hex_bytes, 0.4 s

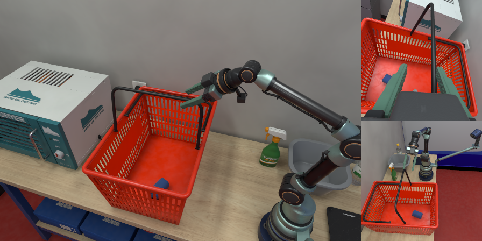R 24 477 655, -66 64 38, 29 -25 92, 50. Camera 1860, 1 66 75, 100 -1 0

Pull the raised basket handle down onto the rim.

7C68DB7D179280773C600
